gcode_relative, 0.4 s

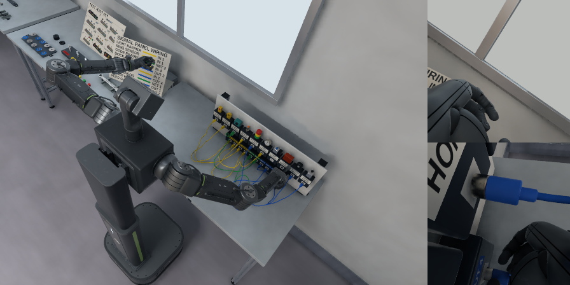R 628 -465 58, 60 48 -63, -7 -76 -65, 11, tips 14 23 91, 14 56 91, 5 37 66, -8 34 58, -18 33 49. L 507 400 389, 56 -79 -26, -82 -58 0, 14, tips 14 -21 91, 14 -58 91, 5 -37 62, -8 -33 56, -18 -33 50. Base. Camera -317 -571 1390, 52 31 -79, 65 -75 13

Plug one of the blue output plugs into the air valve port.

T1 G91 G1 X-50.3 Y-7.3 Z16.8 A0.0 B0.0 C0.0 S14.3
T1 M100 (index) 0.9 0.4 0.0
T1 M100 (middle) 0.1 -0.5 -1.5
T1 M100 (ring) 0.0 -0.2 -2.4
T2 G91 G1 X-0.6 Y-0.3 Z0.5 A0.0 B0.0 C0.0 S14.3
